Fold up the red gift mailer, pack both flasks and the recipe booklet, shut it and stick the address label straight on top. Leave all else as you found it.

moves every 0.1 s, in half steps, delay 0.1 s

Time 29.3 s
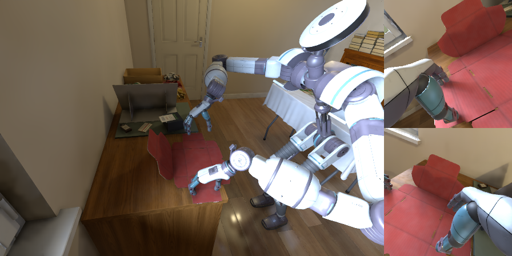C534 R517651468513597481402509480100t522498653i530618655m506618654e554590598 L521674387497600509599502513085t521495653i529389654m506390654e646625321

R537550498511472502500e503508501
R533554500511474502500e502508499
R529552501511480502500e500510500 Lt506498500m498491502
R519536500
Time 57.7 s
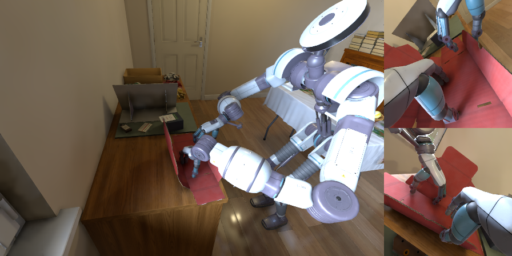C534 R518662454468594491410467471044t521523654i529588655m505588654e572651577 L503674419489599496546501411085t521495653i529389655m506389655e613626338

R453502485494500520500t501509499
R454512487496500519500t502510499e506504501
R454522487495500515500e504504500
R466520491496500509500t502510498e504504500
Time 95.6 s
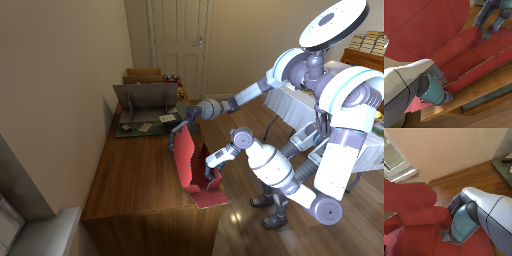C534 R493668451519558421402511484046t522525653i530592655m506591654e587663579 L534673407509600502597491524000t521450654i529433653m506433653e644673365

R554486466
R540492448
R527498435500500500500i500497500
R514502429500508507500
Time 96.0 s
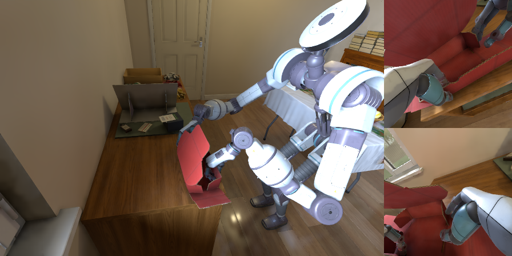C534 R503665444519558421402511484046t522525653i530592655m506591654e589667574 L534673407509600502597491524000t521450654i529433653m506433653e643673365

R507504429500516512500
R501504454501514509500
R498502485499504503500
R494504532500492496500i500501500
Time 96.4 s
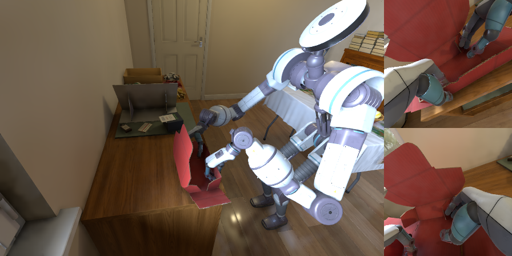C534 R505665432510559420400506492044t522525653i530589655m506591654e592673565 L534673407509600502597491524000t521450654i529433653m506433653e643673365

R495506567500484488500
R490504589500486488500e490450592
R491506594i500501500e506456591
R500514597
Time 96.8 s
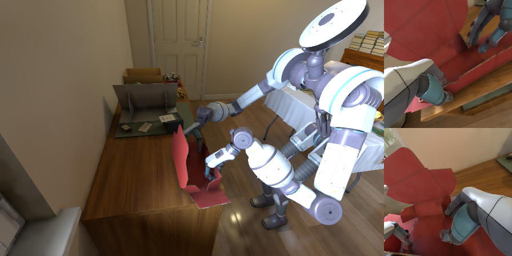C534 R505666446519558421402511484045t522525653i530590655m506591654e591665581 L534673407509600502597491524000t521450654i529433653m506433653e643673365

R517522598502500499500
R543524582507500500500
R563520555514498503500
R564510507522498505500
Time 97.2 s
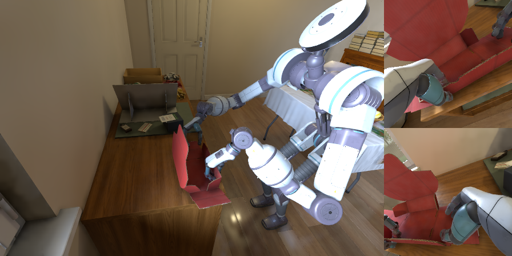C534 R510669464519560423402511485045t522525653i530590655m506591654e601660597 L534673407509600502597491524000t521450654i529433653m506433653e643673365

R547502470528498506500
R511498450522500505500
R476500451513500501500
R451504460501498497500
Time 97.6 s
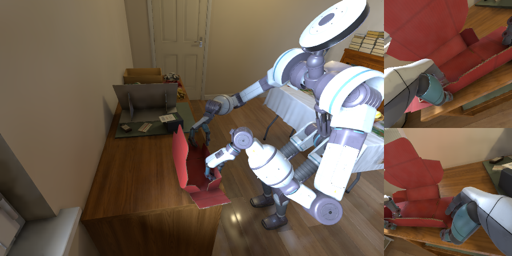C534 R518670460516572432401509486045t522525653i530590655m506591654e597662591 L534673407509600502597491524000t521450654i529433653m506433653e643673365

R440504469491498496500
R442506466483500496500
R454506454481502496500t500501500
R477508441481502496500t500502500
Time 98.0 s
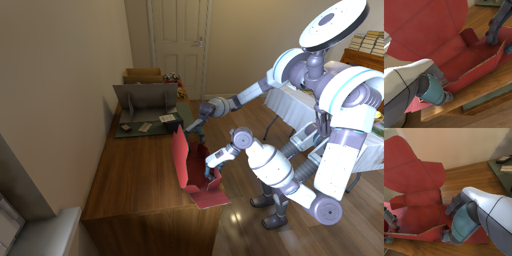C534 R507670452519567428402511484046t521524653i530590655m506591654e592664582 L534673407509600502597491524000t521450654i529433653m506433653e643673365

R497508433483502496500
R515506431e501526454
R522504438500500500500i500501500e496520457
R517502460504500502500t501501500e498512471
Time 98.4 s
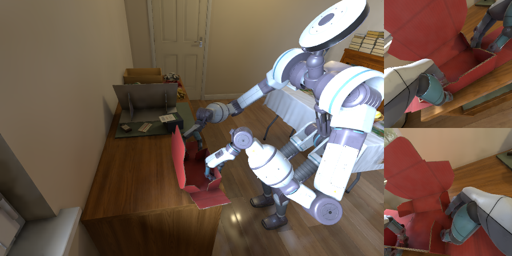C534 R508670440520559422402512484044t521526653i530590655m506591654e591669572 L534673407509600502597491524000t521450654i529433653m506433653e643673365

R507502481e500506486
Re502500499
Rt501499500
hold
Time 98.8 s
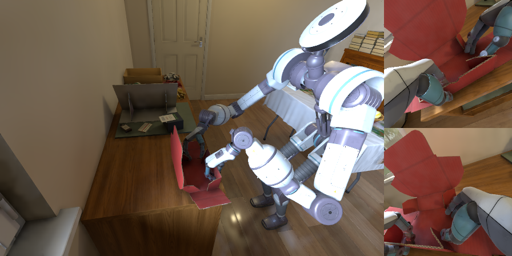C534 R510670436519561423402511484043t521527653i530591655m506591654e591670571 L534673407509600502597491524000t521450654i529433653m506433653e643673365

Rt501498501
hold
Rt501498501
R496504498t501498500
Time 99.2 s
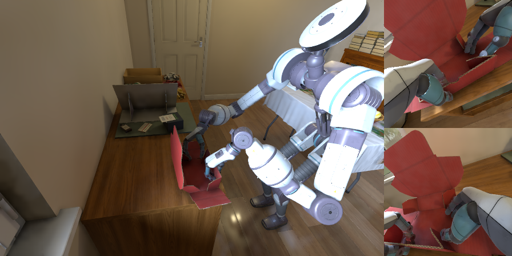C534 R510670436519561423402511484044t521526654i530591655m506591654e591670571 L534673407509600502597491524000t521450654i529433653m506433653e643673365

R496506498
hold
R496504498t500498500
hold
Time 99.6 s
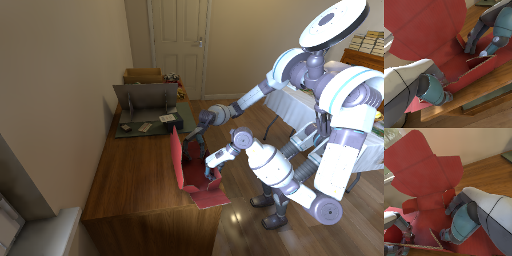C534 R509671436519561423402511484045t522525653i530591655m506591654e591670571 L534673407509600502597491524000t521450654i529433653m506433653e643673365

hold
hold
R486504530496500498500t499495500i500504500m500503500
R474504564493500497500t499492499i500507500m500505500
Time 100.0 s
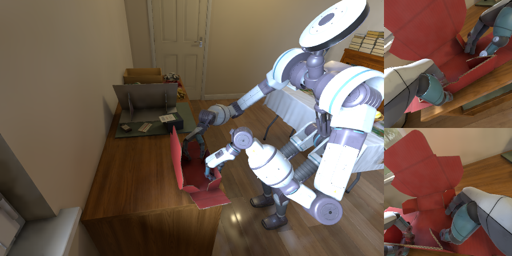C534 R509671438520560422402511484047t522524653i530591655m506591654e592669572 L534673407509600502597491524000t521450654i529433653m506433653e643673365

R472504587t499492499i500508500
R481502586499502503500t500497500i500503500
R493498571508504512500t500501500
R504492554517508520500i500498500
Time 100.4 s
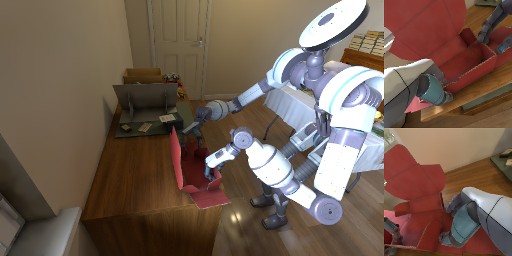C534 R505670455517560422401508485058t521518653i530598655m506596654e596665585 L534673407509600502597491524000t521450654i529433653m506433653e643673365

R512488537523512525500
R516486528527514530500
R522484524532514539500
R526480526536516546500 L503528501
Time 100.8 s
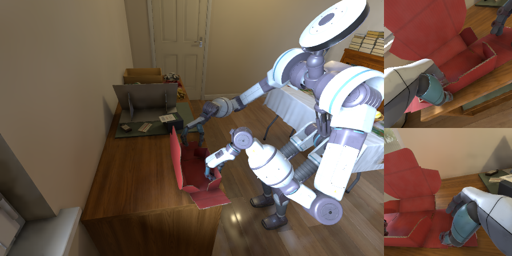C534 R508668462495575434401488494057t521519653i530596655m506596654e602666589 L534673407509600502597491524000t521450654i529433653m506433653e643673365

R530480528538520549500e543524496 L502514499
R530482528540520548500e546528490 L502500499501500494500
R530482528540520548500e548530486 L499488498502500489500
R531484526539520551500e553530483 L493476497504500481500
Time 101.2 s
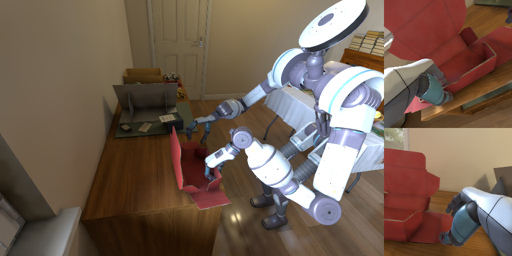C534 R512664470461582458410456499057t521519653i530596655m506596654e611671588 L534672407512599503596488524000t521450654i529433654m506433654e641673365

R530500521538518552500 L491470496505500475500
R525518513537514550500 L487470499507498474500e434466493
R518532503532510543500 L486472497505498475500e437454476
R514534496525504536500 L485472495505500475500e438444466
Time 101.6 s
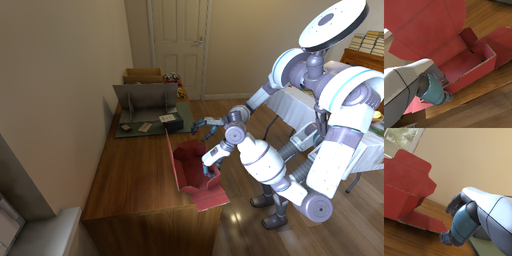C534 R516665474431570482430429493056t521519653i530596655m506596654e623677585 L533666406528596507593471524000t521450654i529433654m506433654e629666364

R508524495516502521500 L485472495505500475500e442438461
R498512497505500508500 L483476496507500477500e448430452
R477504493 L488484496505500485500e467448464
R457502489 Le489478483
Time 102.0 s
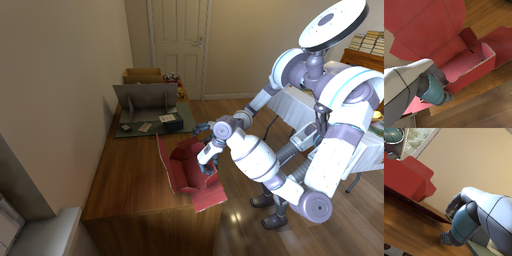C534 R515668473424564487437423488056t521519653i530596655m506596654e626678584 L531660406542590510588457522000t521450654i529433654m506433654e619654356

R446500487 L500502500
R446500487 L502502499
R466502491 L507510500498500508500e522494479
L514522503495500518500e541488457
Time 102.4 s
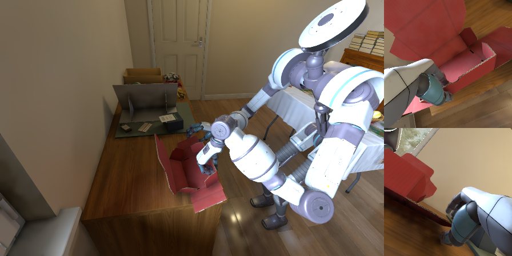C534 R505668471425564487437424488056t521519653i530596655m506596654e619679580 L531661406540591510588458522000t521450654i529433654m506433654e620653354

L517528504495498525500e552486448
L517530504496500524500e555498460
L514530503496500524500e555508474
L512532504495500522500
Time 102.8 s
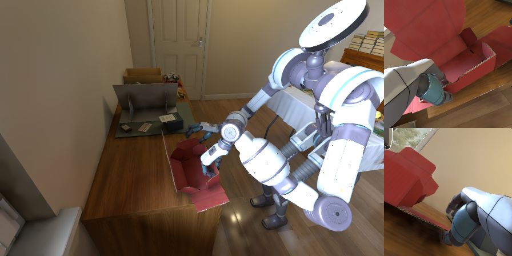C534 R505668471425564487437423488056t521519653i530596655m506596654e619679580 L533667406524597506594475524000t521450654i529433654m506433654e630652346

L514534503495500522500
Rt500501501 L511532502495500522500
L508528502498500515500
L503524501
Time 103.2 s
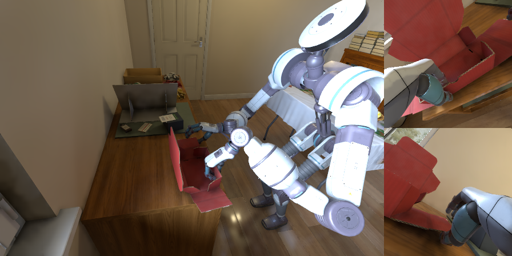C534 R505668471425564487437423488057t521519654i530596655m506596654e619679580 L535673407510599503596490524000t521450654i529433654m506433654e640655344

Rt501502500 L500524500
L500530500
L501530502
hold
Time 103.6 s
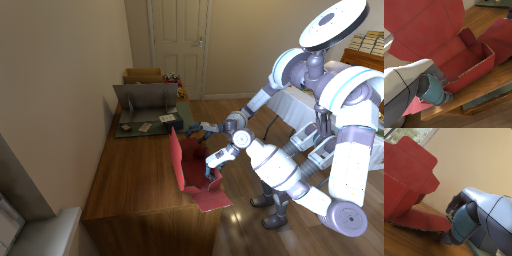C534 R506668471424564487437423488056t522520654i530596655m506596654e619679580 L535673407508600503597491525000t521451654i529434654m506434653e641655344

hold
R492476495501512494500e479508471
R489452490501524487500e464520433
R490442488500536486500t500501499e464530395
R492450488498540485500e471534373
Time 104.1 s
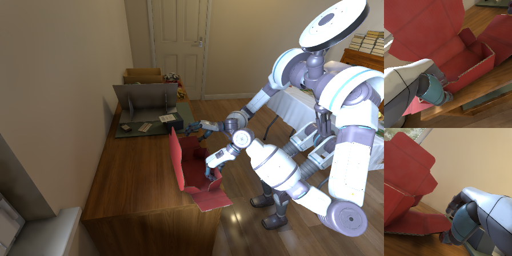C534 R505662471427568495432427495057t522519654i530596655m506596654e615682569 L535673407508600502597491525000t521451654i529434653m506434653e641655344

R494454487491540482500e473530368
R494456487485534476500t500503500
R492460484481520470500
R492466479477506465500e447490427
